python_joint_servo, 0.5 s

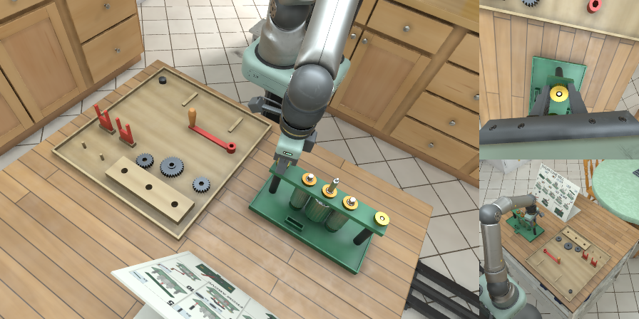R joints -48 28 -26 101 15 55 90, 490 239 141, -1 0 -100, -96 -27 1, 29. Torso joints 536. Base. Camera 924 331 718, -54 -24 -81, -54 84 10
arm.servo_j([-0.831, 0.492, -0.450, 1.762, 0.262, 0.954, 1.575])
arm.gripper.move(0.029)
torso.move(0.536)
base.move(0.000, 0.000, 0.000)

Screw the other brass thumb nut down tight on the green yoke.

arm.servo_j([-0.888, 0.508, -0.531, 1.761, 0.315, 0.961, 1.914])
arm.gripper.move(0.000)
